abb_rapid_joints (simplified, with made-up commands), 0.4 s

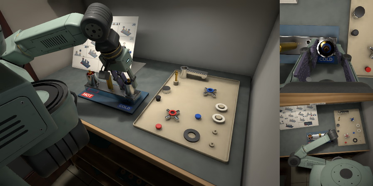R joints -89 100 53 144 74 95 110, 533 67 98, 35 6 -93, 17 -99 0, 41. Torso joints 582. Base. Camera 190 -288 403, 61 53 -59, 61 -79 -9
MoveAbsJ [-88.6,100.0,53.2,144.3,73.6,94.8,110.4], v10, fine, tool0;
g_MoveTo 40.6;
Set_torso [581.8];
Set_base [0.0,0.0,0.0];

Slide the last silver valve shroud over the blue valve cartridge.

MoveAbsJ [-88.6,99.9,53.2,144.3,73.7,94.7,110.4], v10, fine, tool0;
g_MoveTo 50.8;
